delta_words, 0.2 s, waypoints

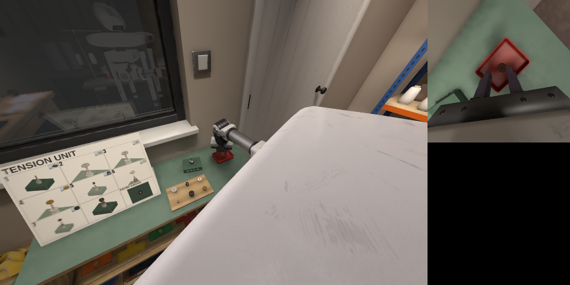R 46 559 608, 4 95 30, 99 0 -12, 32. Base. Camera 609, 0 62 78, 100 0 0

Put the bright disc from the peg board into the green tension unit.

R left 30 up 14 near 30 ccw 4 open 5 B500500500
